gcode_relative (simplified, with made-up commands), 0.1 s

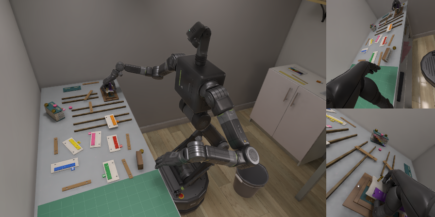R 435 -537 863, 2 12 -99, 100 -3 2, 32, tips 16 15 112, 15 80 110, 6 44 64, -10 42 57, -22 41 52. L 326 382 965, 0 0 -100, -65 76 0, 96, tips 15 12 123, 21 -106 124, 4 -106 125, -13 -107 122, -28 -104 102. Base. Camera 661 931 1811, -35 -71 -61, -92 40 6

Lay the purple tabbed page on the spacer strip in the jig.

T1 G91 G1 X0.0 Y0.0 Z0.0 A0.0 B0.0 C0.0 S33.6
T1 M100 (thumb) -0.1 -0.1 2.0
T1 M100 (index) 0.0 1.2 2.8
